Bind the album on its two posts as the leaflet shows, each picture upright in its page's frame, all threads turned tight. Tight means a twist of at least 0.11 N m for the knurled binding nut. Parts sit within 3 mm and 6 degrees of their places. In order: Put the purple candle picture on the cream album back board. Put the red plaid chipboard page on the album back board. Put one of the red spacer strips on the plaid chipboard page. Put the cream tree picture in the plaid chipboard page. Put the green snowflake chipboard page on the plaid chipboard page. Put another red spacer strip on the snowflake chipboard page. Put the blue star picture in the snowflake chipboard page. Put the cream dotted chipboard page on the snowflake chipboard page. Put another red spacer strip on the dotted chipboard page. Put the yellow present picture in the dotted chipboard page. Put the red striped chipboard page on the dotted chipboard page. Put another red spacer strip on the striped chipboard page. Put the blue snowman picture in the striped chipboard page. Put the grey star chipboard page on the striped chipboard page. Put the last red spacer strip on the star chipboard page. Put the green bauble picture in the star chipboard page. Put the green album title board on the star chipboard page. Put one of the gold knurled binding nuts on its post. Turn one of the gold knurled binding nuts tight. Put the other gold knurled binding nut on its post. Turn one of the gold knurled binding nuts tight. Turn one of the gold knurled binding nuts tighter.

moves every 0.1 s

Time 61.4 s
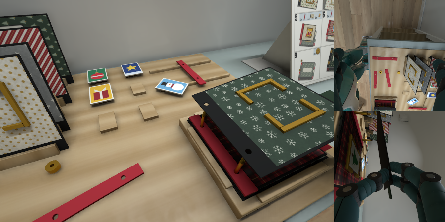C543 R558536281410486542507402483000t500493644i512506646m488506646e618519186 L405475236500600500463500593126t500575645i512426647m488426647e380436168 E478542

R499500500500500500500
hold
R500501500
R500503500
R501506500499500499500
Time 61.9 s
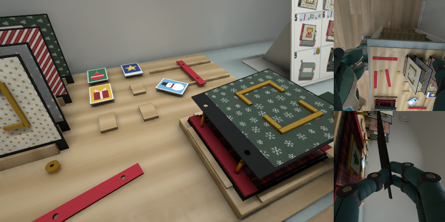C543 R558537281410486542507402483000t500493644i512506646m488506646e618519186 L405475236500600500462500593126t500575645i512426647m488426647e380436168 E478542

R501507500
R500507500
R500506501
R500505500
R500503500
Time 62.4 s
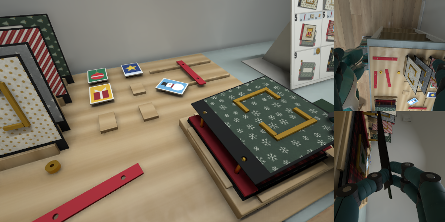C543 R558540281410487542507401484000t500493644i512506646m488506646e618520187 L405475236500600500463500593126t500575645i512426647m488426647e380436168 E478542

R500502500
hold
hold
R500500500501500498500
R499500500501500496500
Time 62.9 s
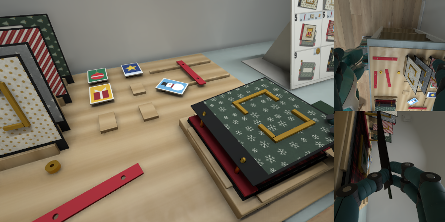C543 R558541281410488542505401484000t500493644i512506646m488506646e618520187 L405475236500600500463500593126t500575645i512426647m488426647e380436168 E478542

R499500500502500495500
R499500499502500495500
R499500499502500495500
R499500500503500495500
R499501500503500495500
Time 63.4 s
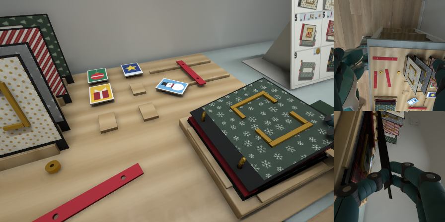C543 R557541281409495541496402480000t500493644i512506646m488506646e619518186 L405475236500600500463500593126t500575645i512426647m488426647e380436168 E478542

R499501500502500496500e506495502
hold
R500500499500500499500
hold
hold
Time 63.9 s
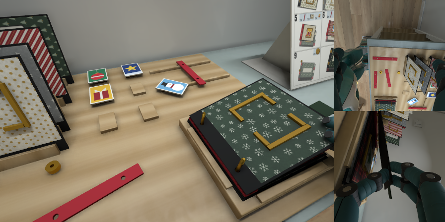C542 R556540285409499541492403478000t500493644i512506646m488506646e621516191 L404474239500600500462500592126t500575645i512426647m488426647e379435171 E478542

R500500501499500497500t500512494i500489495m500487493
R500501501497500494500t500504498i500496498m500495498
R501503501496500490500t500499500i500501500m500501500
R501503501495500488500t500498500i500502500m500502500
R501503502495500486500t500497500i500503500m500503500
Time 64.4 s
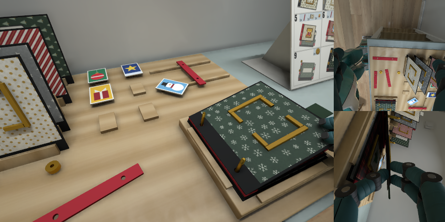C543 R557543281410513541479404484000t500491644i512509646m488508647e627511188 L405475236500600500463500593126t500575645i512426647m488426647e380436168 E478542

R500504502494500486500
R500504501494500486500m500502500
R501503501495500486500
R501503502495500487500
R502503502495501488500
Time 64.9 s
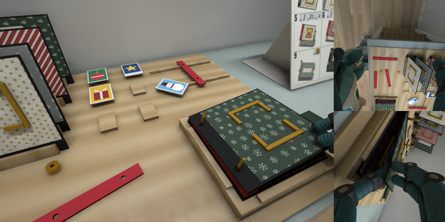C543 R557546282417540538454411494005t500489644i512511646m488510646e640495199 L405475236500600500462500593126t500575645i512426647m488426647e380436168 E478542

R510502501497501492500e514472517
R518500500498500496500e503487499
R522498500e498496488
R521494502e497497488
R515482510m500502500e502492498
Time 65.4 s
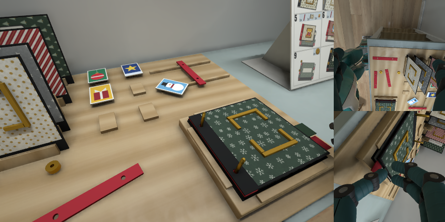C542 R565544287420548536447415497005t500489644i512511646m488510646e643486204 L404474239500600500462500592126t500575645i512426647m488426647e380435171 E478542

R508474519t500499501i500501500e506487512
R499475529e509489527
R493485533t500498501m500501500e508495536
R492489529e505499531
R495494520e503499522
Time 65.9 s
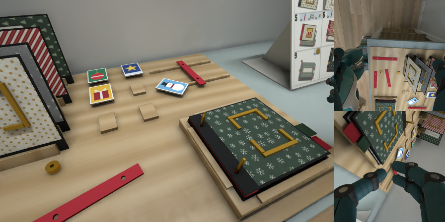C543 R566535296420549536447415497008t500487645i512512647m488512646e647482213 L405475236500600500462500593126t500575645i512426647m488426647e380436168 E478542

R498497510e501499511
Re500499503
hold
hold
R500500500i500501500m500501500
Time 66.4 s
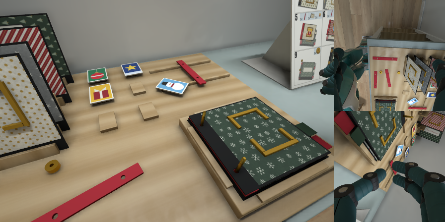C543 R566533299420548536447415497008t500487645i512512647m488512646e647481216 L405474236500600500462500593126t500575645i512426647m488426647e380435168 E478542

Rt500491503i500509503m500509503
Rt500471506i500529506m500529506
Rt500452503i500544503m500544503
Rt500452498i500545498m500545498
Rt500468495i500536494m500536494
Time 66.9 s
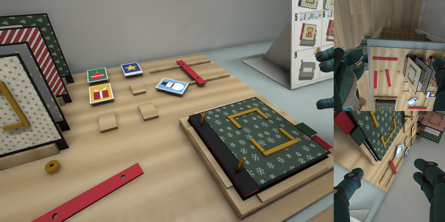C543 R566534299420548536447415497094t500442651i512553652m488553651e647482215 L405474236500600500462500593126t500575645i512426647m488426647e380435168 E478542

Rt500483495
hold
hold
R493498508500499499500t500503499i500496500m500496500
R484497516500499497500t500512500i500488500m500488500
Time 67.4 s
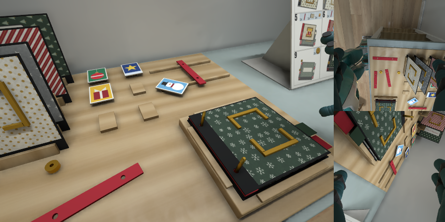C543 R564533300421549536447416497126t500427646i512572647m488572647e647481218 L405474236500600500463500593126t500575645i512426647m488426647e380435168 E478542

R475495526499498495500i500488500m500488500
R469493532499497495500t500510499i500489499m500489499e496468568
R471494530500497495500t500507499i500489499m500489499e490466565
R478495524500498495500t500505500i500489500m500489500e487470551
R481496520499499496500t500505500i500488500m500487500e486475542
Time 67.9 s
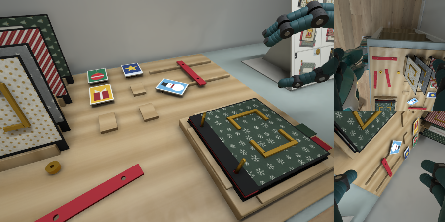C542 R549530318423556531439421495093t500442646i512553646m488553646e643466254 L404474239500600500462500592126t500575645i512426647m488426647e380434171 E478542

R482496519499499496500t500506500i500487495m500487495e485484537
R483496519500498496500t500508500i500488491m500488491
R484498518500497495500t500509500i500487485m500487485
R485498517499497495500t500509497i500489489m500489489e489510521
R485498517499498495500t500509493i500490493m500490493e492520517
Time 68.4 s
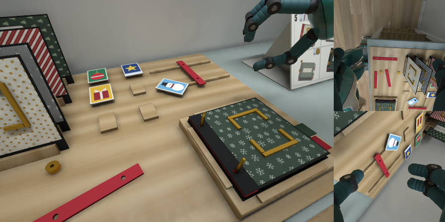C543 R542530324428563528433426494061t500454645i512531633m488531633e637464264 L405475236500600500462500593126t500575645i512426647m488426647e380435168 E478542

R482499519499497493500t500509490i500491498m500491498e488533520
R476502527499495488500t500513487i500494500m500494500e477547531
R472503532498493484500t500511490i500496500m500496500e464547541
R475509527497492481500t500509494e458532544
R481507522498491481500t500506499
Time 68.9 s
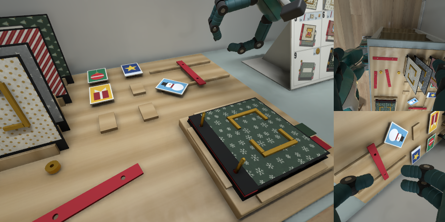C543 R529532338442579518419443488035t500471629i512523631m488523631e623484282 L405475236500600500463500593126t500575645i512426647m488426647e380436168 E478542

R485510517498491481500t500505500
R487511516497492481500
R487512515497492481500
R487513515498491481500
R487515515498491481500
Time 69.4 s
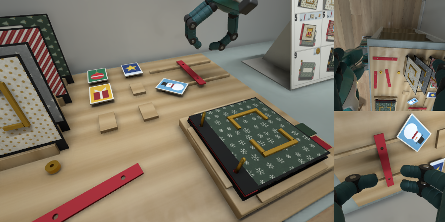C543 R523539346471596506407474475030t500476630i512523631m488522631e600486299 L405475236500600500463500593126t500575645i512426647m488426647e380435168 E478542

R487517514497492482500
R489519512498493484500
R491520509499494486500
R495519506499496490500
R497515503500497495500
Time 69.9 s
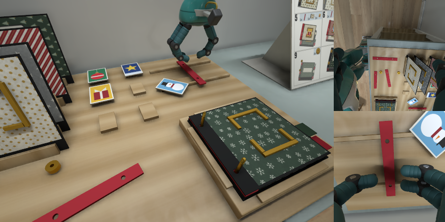C543 R518549352498600500407498464030t500476630i512523631m488522631e578487306 L405475236500600500463500593126t500575645i512426647m488426647e380435168 E478542

R499508501500499498500
hold
R500500500
hold
R500502500
R500508500
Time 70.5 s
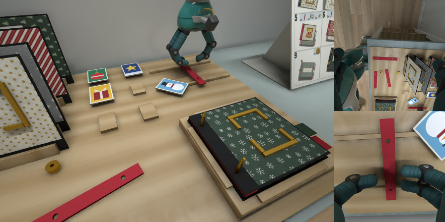C543 R518551352500600500407500463030t500476630i512523631m488522631e577488306 L405475236500600500463500593126t500575645i512426647m488426647e380436168 E478542

R500512499
R500513499
R500512500
R500510500
R500506500
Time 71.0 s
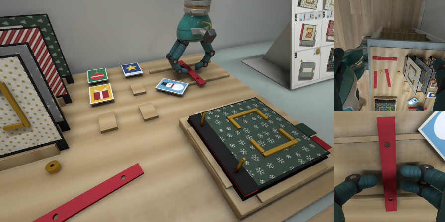C543 R518557352500600500407500463030t500476630i512523631m488522631e576491305 L405475236500600500462500593126t500575645i512426647m488426647e380436168 E478542

R500503500
hold
hold
Rt500501500i500497500m500497500
Rt500504500i500495500m500495500
Ri500495500m500495500
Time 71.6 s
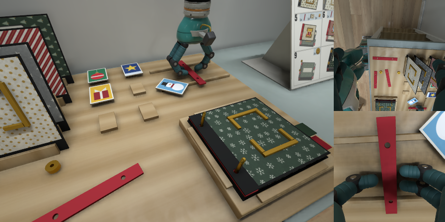C543 R518558352500600500407500463026t500477630i512520631m488520631e576491305 L405475236500600500462500593126t500575645i512426647m488426647e380436168 E478542

Rt500504500i500495500m500495500
Rt500503500i500495500m500495500
Rt500503500i500495500m500495500
Rt500504500i500495500m500495500
Rt500499500i500499500m500499500
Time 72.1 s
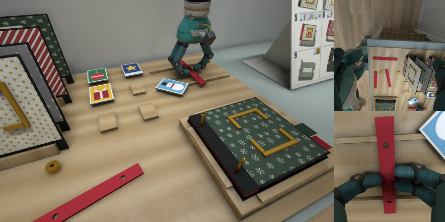C543 R518558352500600500407500463015t500481630i512514631m488514631e576491305 L405475236500600500462500593126t500575645i512426647m488426647e380436168 E478542

Rt500501498i500499498m500499498
Rt500503498i500498498m500498498
R500500500t500503498
R500493499t500504499i500497500m500497500
R500484499
R500476496i500497499m500496499
